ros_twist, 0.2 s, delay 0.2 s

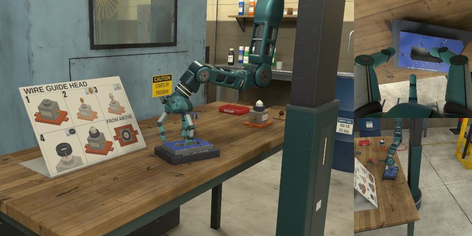R 228 338 78, 0 0 -100, -66 -75 0, 87, tips 0 -52 153, 44 26 153, -45 26 152. Base. Camera -605 1354 460, 62 -75 -23, -77 -64 2

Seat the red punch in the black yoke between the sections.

twist: {linear: {x: 0.161, y: -0.258, z: 0.003}, angular: {x: 0.01, y: -0.01, z: -1.21}}
gripper: {position: 0.088}
thumb: {thumb_x: 0.000, thumb_y: 0.000, thumb_z: 0.000}
index: {index_x: 0.000, index_y: 0.000, index_z: 0.000}
middle: {middle_x: 0.000, middle_y: 0.000, middle_z: 0.000}
cmd_vel: {linear: {x: 0.000, y: 0.000}, angular: {z: 0.00}}
